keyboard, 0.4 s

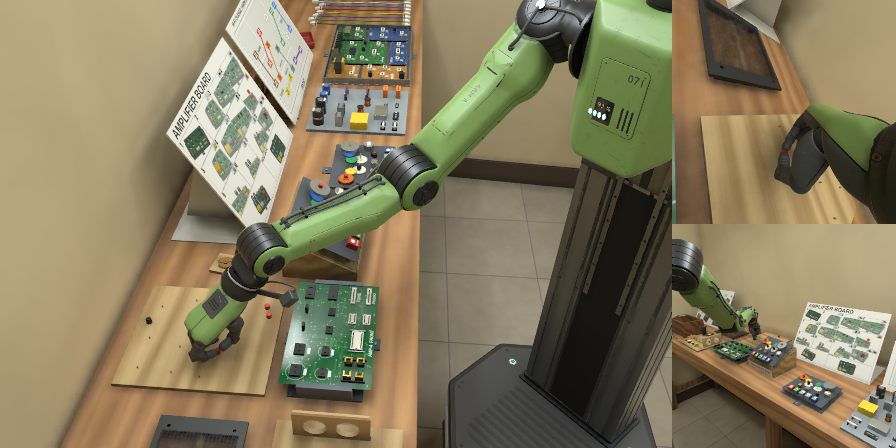R -225 879 711, -10 99 14, -81 1 -59, 0, tips 17 35 106, 19 56 108, 7 44 67, -10 41 60. Base. Camera 894, -1 64 77, 100 2 0

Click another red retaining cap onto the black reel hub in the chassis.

> d16 r56 w9 e1
